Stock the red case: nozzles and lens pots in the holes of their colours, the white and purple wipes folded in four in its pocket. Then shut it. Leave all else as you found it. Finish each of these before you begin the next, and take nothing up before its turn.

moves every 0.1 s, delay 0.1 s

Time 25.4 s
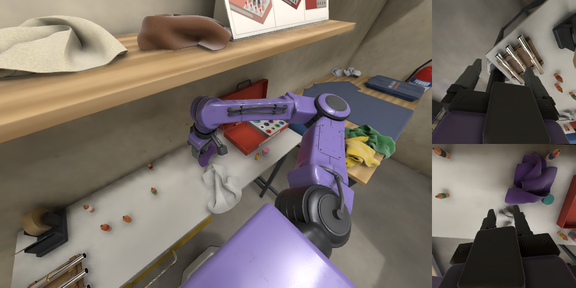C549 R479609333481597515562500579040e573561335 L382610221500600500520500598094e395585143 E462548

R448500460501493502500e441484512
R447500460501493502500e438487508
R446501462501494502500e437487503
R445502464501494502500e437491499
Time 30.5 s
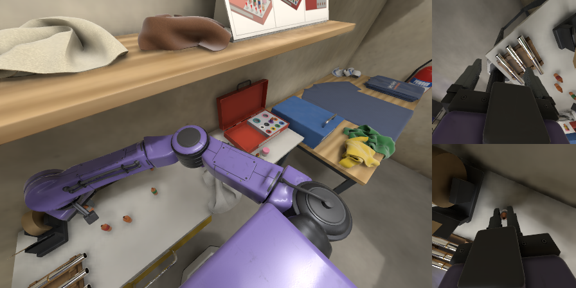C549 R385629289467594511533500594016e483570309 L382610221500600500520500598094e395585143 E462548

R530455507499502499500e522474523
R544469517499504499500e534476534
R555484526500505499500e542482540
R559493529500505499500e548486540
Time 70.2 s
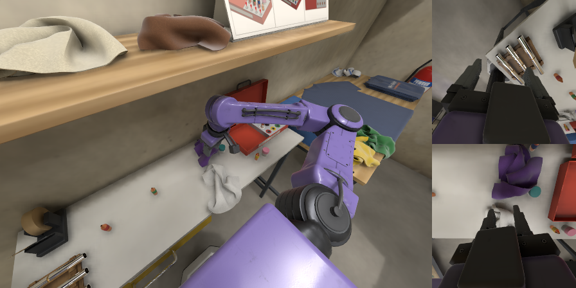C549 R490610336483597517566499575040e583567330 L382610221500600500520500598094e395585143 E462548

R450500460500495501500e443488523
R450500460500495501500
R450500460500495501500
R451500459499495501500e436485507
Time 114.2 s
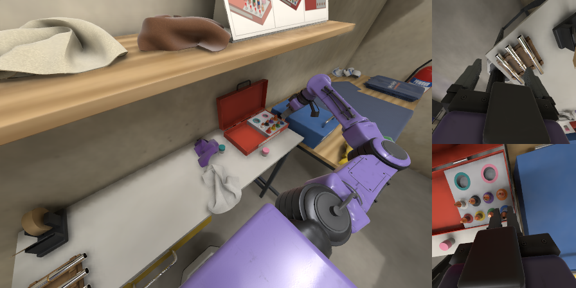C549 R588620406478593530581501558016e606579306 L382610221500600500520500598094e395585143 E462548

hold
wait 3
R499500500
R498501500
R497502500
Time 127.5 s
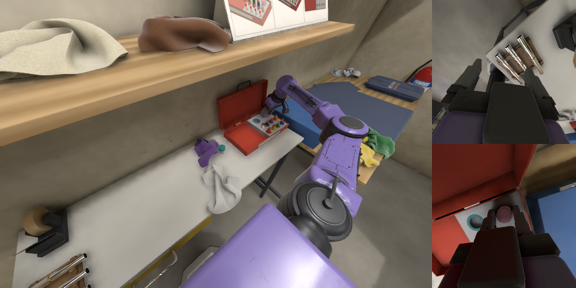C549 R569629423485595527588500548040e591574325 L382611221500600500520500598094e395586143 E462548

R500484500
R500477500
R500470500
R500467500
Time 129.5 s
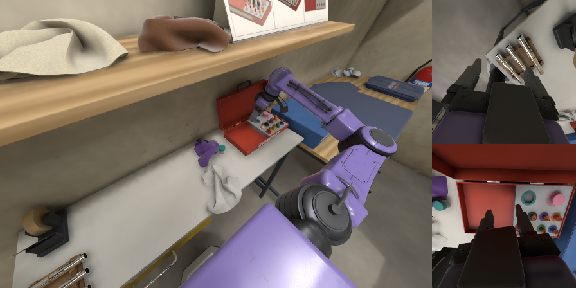C549 R543613392477596518562499579049e601575314 L382611221500600500520500598094e395585143 E462548

R455509462499481500500
R455509462499482500500
R455509462499481500500
R456509462499481500500
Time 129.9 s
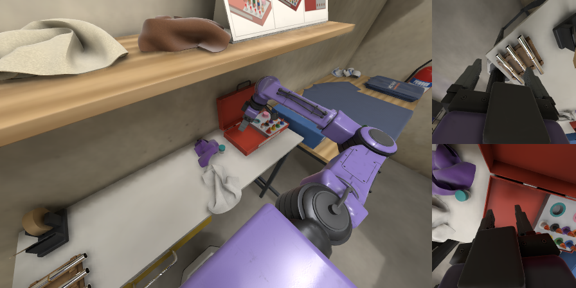C549 R528616379474596512542499591046e601575314 L382611221500600500520500598094e395585143 E462548

R456509463499482500500
R459509465499483500500
R463508469500485500500
R472506475500488500500
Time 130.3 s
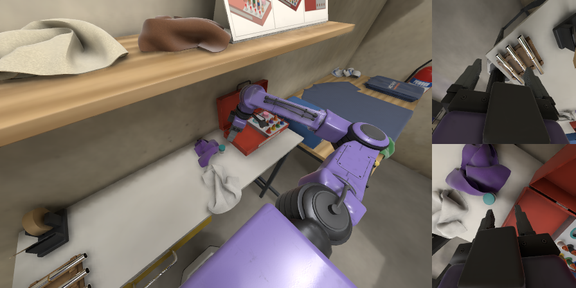C549 R512619366473596506521500598046e599575317 L382611221500600500520500598094e395586143 E462548

R480504482500491500500
R489502490
R495501496
hold
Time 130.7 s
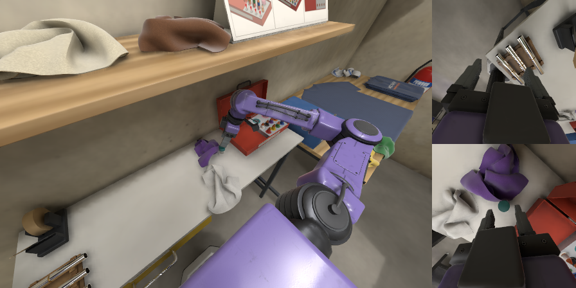C549 R506620360473596503511500599046e596574320 L382611221500600500520500598094e395586143 E462548

hold
hold
R499504500500500500503
R498510500500500500497
R497518500
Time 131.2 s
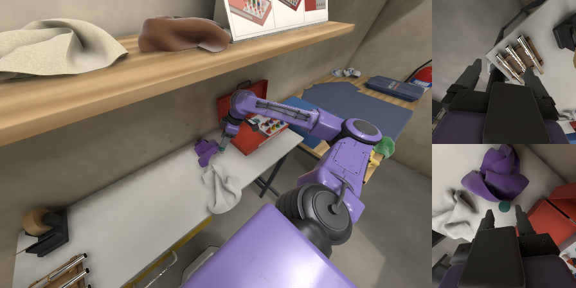C549 R505621359473596503511500599049e596574321 L382611221500600500520500598094e395586143 E462548

R496522500
R497523500
R498521500
R500517500
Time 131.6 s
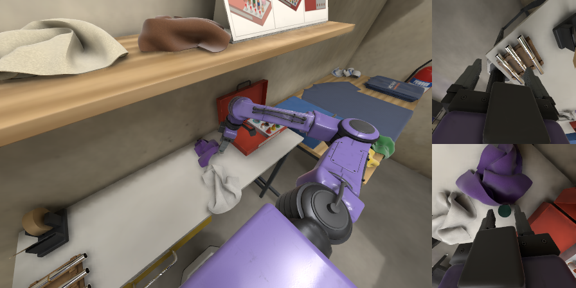C549 R504628359473596503511500599043e595574321 L382611221500600500520500598094e395586143 E462548

R500512500500500500503
hold
R500503499499500500495
hold
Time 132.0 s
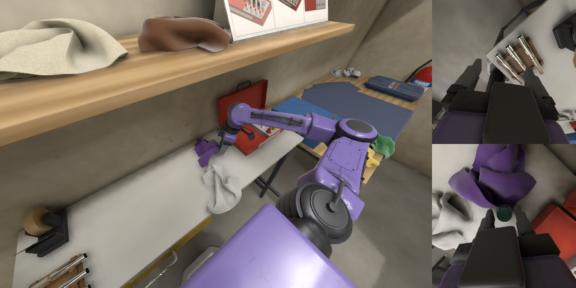C549 R504633359473596503511500599046e594574322 L382611221500600500520500598094e395586143 E462548

R500500500500500500460
hold
hold
hold
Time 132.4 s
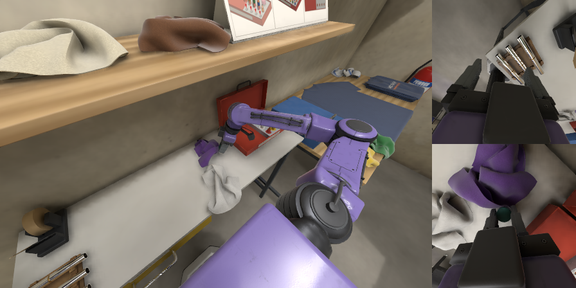C549 R504633359473596503511500599030e594574322 L382611221500600500520500598094e395586143 E462548

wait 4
R501488498
R503475496
R507458496
R512450499500501500500
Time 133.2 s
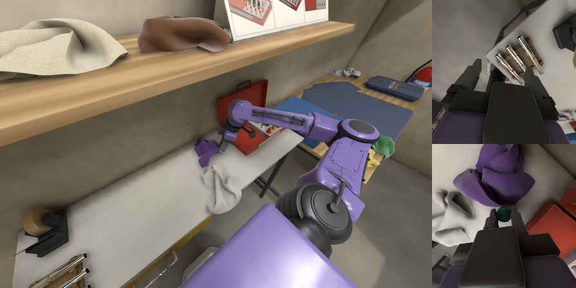C549 R505628359473596503511500599030e595574321 L382611220500600500520500598094e395586143 E462548

R518455508499506500500
R524468519499512500500
R530483529499516500500
R534492536500518500500
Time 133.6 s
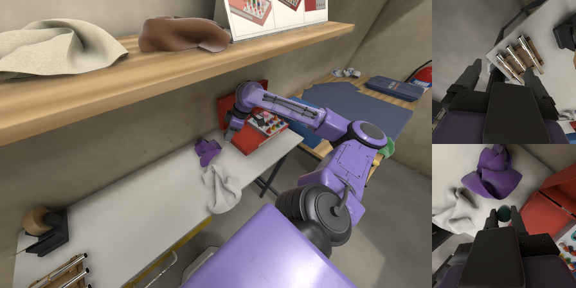C549 R511613362473596505520501598030e598574319 L382611221500600500520500598094e395586143 E462548

R536496539500519500500
R537497540501519499500
R537498540501519499500
R537498541501519499500
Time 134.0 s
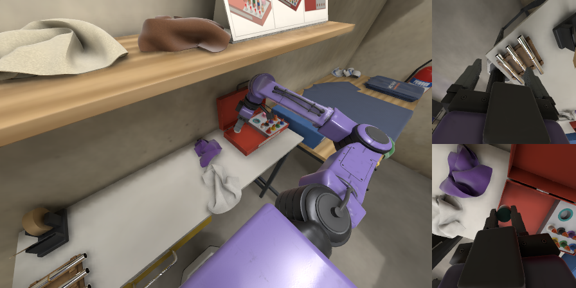C549 R524611376475596511542501591030e600575316 L382611221500600500520500598094e395586143 E462548

R538499542500519500500
R540499544500519500500
R541500545500519500500
R541500545501520499500
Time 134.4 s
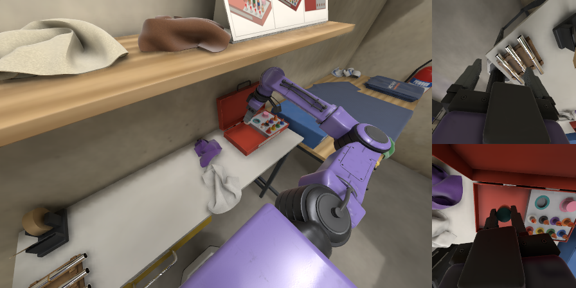C549 R537611391478596516562501579030e599575316 L382611221500600500520500598094e395586143 E462548

R541501544501520499500
R538504541501518499500
R529516531501514500500
R519528521501508500500
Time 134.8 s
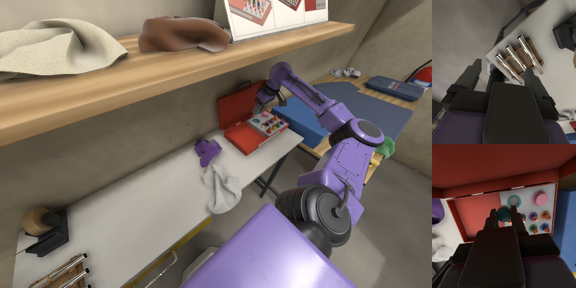C549 R551612407482596520578501563030e596573320 L382611221500600500520500598094e395586143 E462548

R509532510501504500500
R503527504
R499516500
R499507499
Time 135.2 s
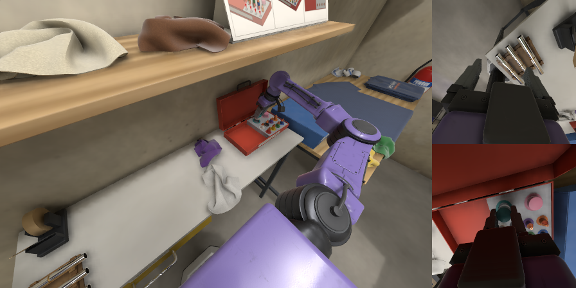C549 R555622411483596522581501558030e595574321 L382611221500600500520500598094e395586143 E462548

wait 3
R499500500
R499502500
R499503500
R499504500
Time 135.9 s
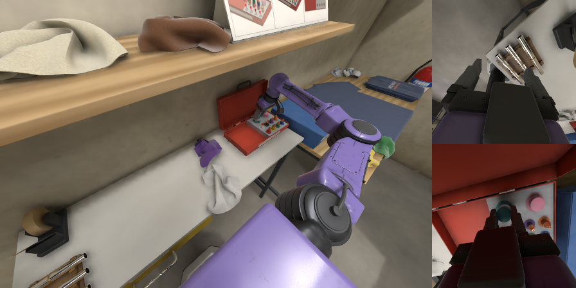C549 R555623411483596522581501558030e595574321 L382611221500600500520500598094e395586143 E462548

R499503500
R500503500
R500503500
R500505500
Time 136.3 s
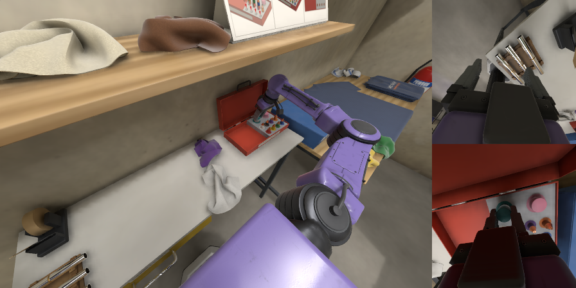C549 R554625411483596522581501558030e595574321 L382611221500600500520500598094e395586143 E462548

R500506500
R500506499
R500506499
R500505499
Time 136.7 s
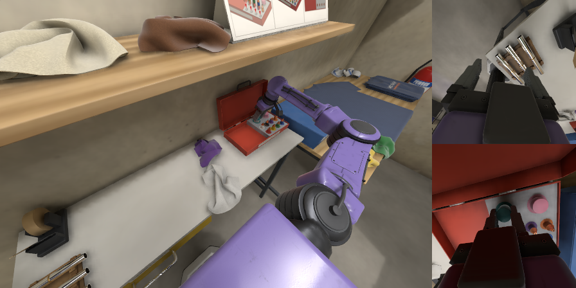C549 R555627411483596522581501558030e595574321 L382611221500600500520500598094e395586143 E462548

R500506500
R500506500
R500505500
hold
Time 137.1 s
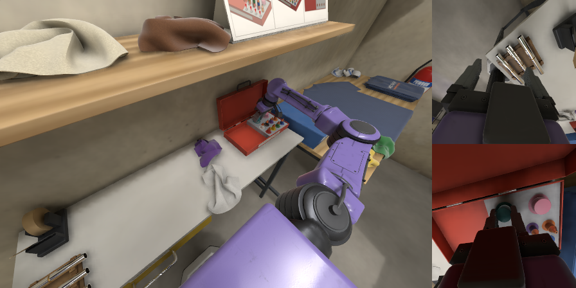C549 R555629410483596522581501558030e595574321 L382611221500600500520500598094e395586143 E462548

hold
R500501500
R500500500500500500514
R500500500500500500510
hold
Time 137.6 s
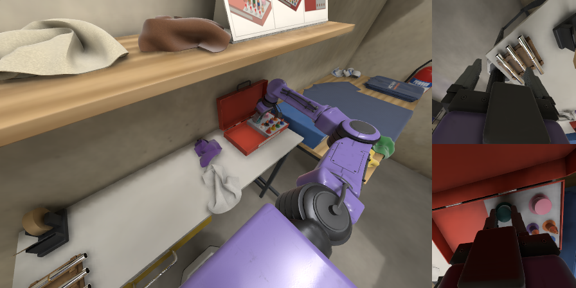C549 R555629410483596522581501558044e596574321 L382611221500600500520500598094e395586143 E462548

hold
R500498500
R500495500
R500490500
R500483500
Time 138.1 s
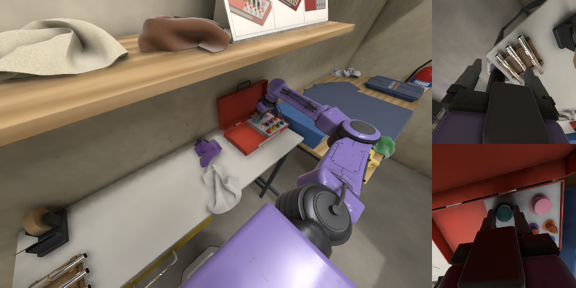C549 R555628410483596522581501558040e596574321 L382611221500600500520500598094e395586143 E462548

R500475500
R499467500
R499464500
R500474500
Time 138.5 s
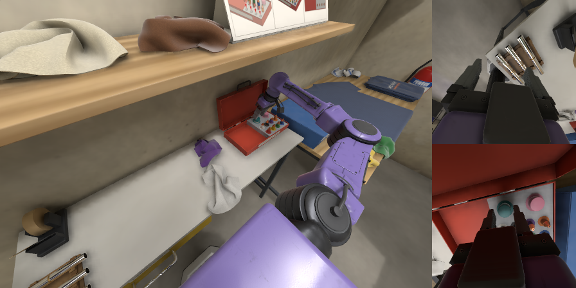C549 R554620410483596522581501558040e595574321 L382611221500600500520500598094e395586143 E462548

R500487500
hold
hold
hold
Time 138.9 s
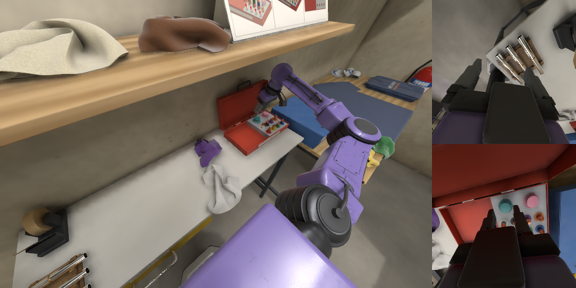C549 R554614410483596522581501558040e595573321 L382611221500600500520500598094e395586143 E462548

B499500500
B491500500
B476500500
B460500500
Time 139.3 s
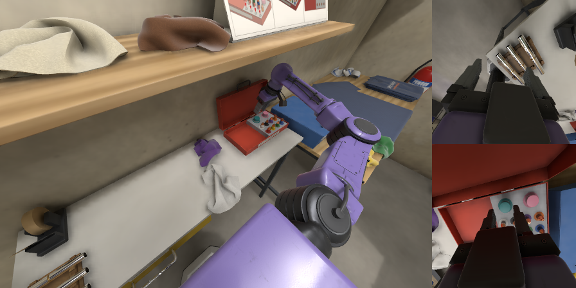C549 R555614410484596522581501558040e595573321 L383611220501600500520500598094e396585143 E462548

B449500501
B444500501
B446500501
B456500500
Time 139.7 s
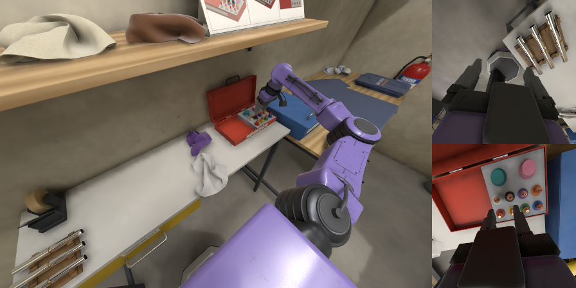C549 R554614411483596522581501558040e593573324 L382611221500600500520500598094e393586146 E462548

B472500500
hold
hold
hold
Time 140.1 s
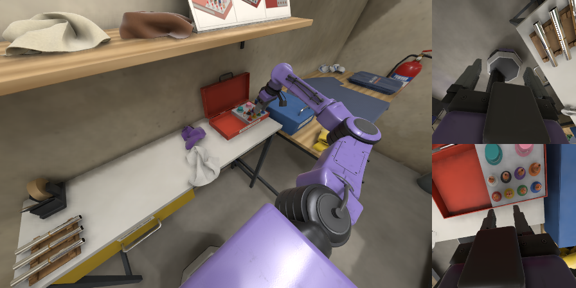C549 R554613411483596523581501558040e594573322 L382610221500600500520500598094e395586144 E462548

hold
hold
hold
hold
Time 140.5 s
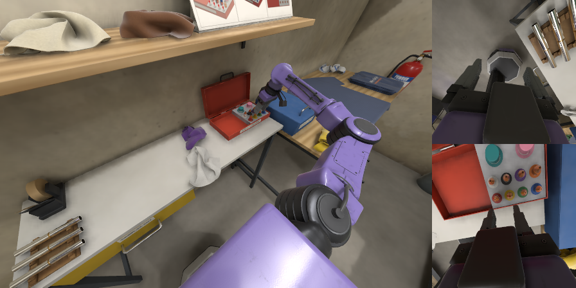C549 R554614411483596522581501558040e594573322 L382611221500600500520500598094e395586144 E462548

hold
hold
hold
R496500495 L508500508501501500496
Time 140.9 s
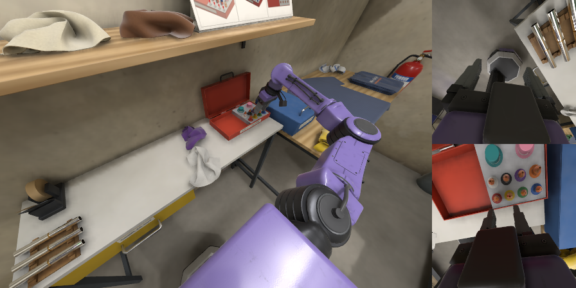C549 R554614410483596522581501558040e595573321 L382611221500600500520500598094e395586143 E462548

R490500490499499499503 L516500518501503499489
R483500483497498498500 L527501531502506499500
R479500479496497497497 L534501539503507499493
R477501476496497497500 L538501544504508499500
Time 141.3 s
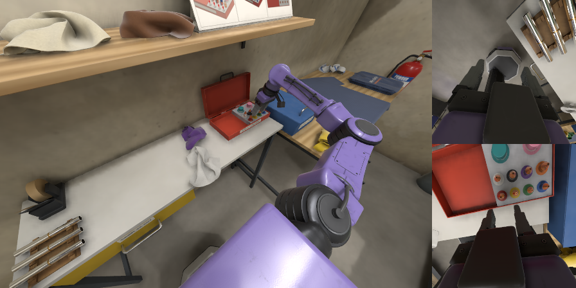C549 R551614406485597520581500559041e595573321 L388611228501600501524499597076e392583146 E462548

R476501476497497497500 L540501545504508498493
R476501476496497497500 L540501545504508498500
R476500476496497497500 L541501546505508498493
R476501475496497497500 L540501546505508498500
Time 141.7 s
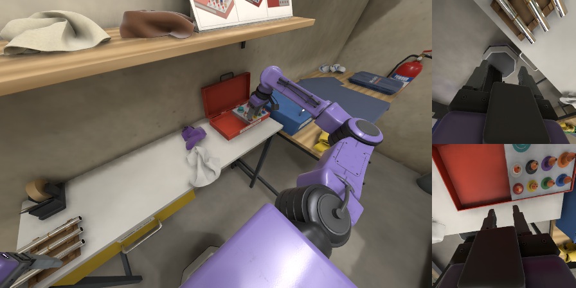C549 R542614398488598516578500562038e596573320 L402611244502600504533495594062e384566158 E462548

R477501475496497498503 L541501546505508498493
R477501475496497498500 L541501545505508498500
R477501475496497498496 L541501545505508498494e497476556
R476503474496497497500 L541502545505508497500
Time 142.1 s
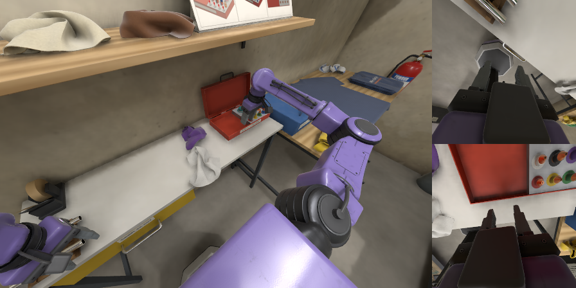C549 R534614389491599511576500565041e595573321 L416612260504600509542491590049e381549176 E462548

R474504472496498497500 L542504545505509497500
R471505469497498497500 L543505544505510496500
R469505465497497498500 L544506543505511496495
R468507463497497498500 L544506542505511496500
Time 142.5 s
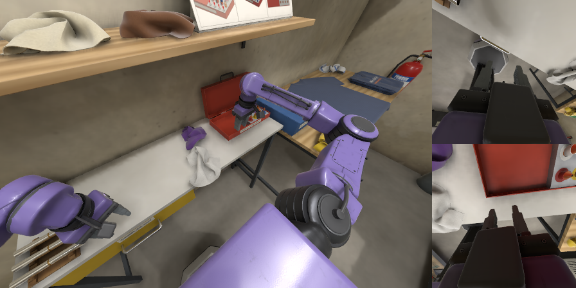C549 R525616378494600507574499567036e593572322 L431613276508599512552485584044e382543197 E462548

R468508462497497498500 L544507542505512496500
R468509462498497498500 L545508542505512496500
R468509462498497498500 L545509542505512496495
R468509462497498498500 L545508541505511496500
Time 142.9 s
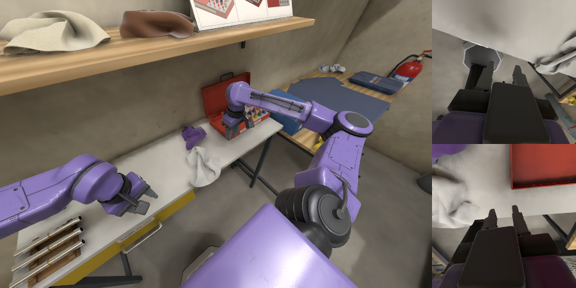C549 R513619365497600505572499570036e591571325 L446616291514598516562479575039e386543216 E462548

R468509463497498498500 L545508541505511495500
R470509465497498499500e482496513 L542507538505511496500
R473507468498497499500 L538507534504510496497
R479506474498498499500 L530505527504508497507
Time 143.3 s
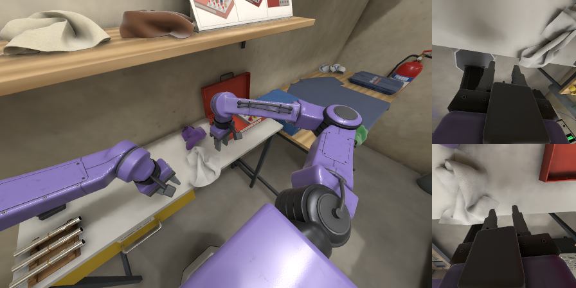C549 R502622352499600502570499572036e585568329 L461619305520596518571473565036e394547233 E462548

R485504481 L522504520503505498500
R492502490 L512501511
L505500505501501499500
L501500501
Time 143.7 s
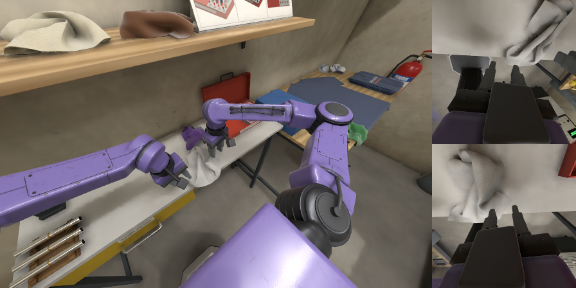C549 R497624346500600500569500572036e580567332 L468620311523595519574470560036e399550241 E462548

hold
hold
hold
R500504500 L501503501500500500503
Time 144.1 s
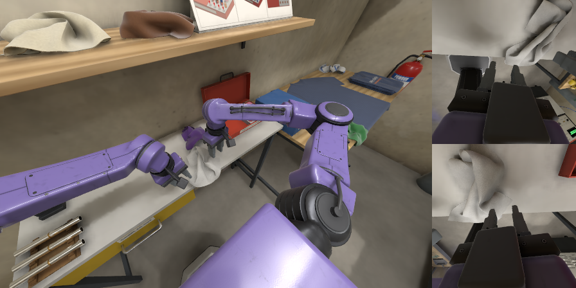C549 R497624346500600500569500573036e580567332 L469620311524595519574469560036e399550241 E462548

R500508499500499500500 L503508502500500500497
R499514499 L504514503
R499517500 L505518503500500500493
R499519500 L506519504
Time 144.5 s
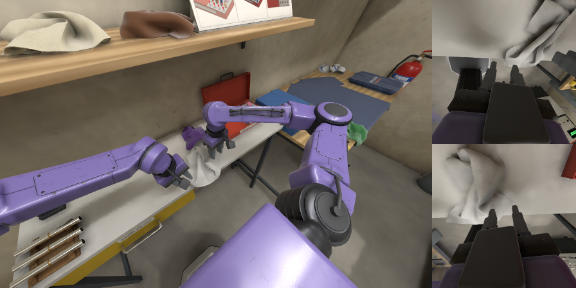C549 R497627345500600500568500573036e580568332 L470624312524595519574469560030e399551243 E462548

R500519500 L506519504
R500519500 L506519504
R500517500 L505517503
R500513500 L504513503
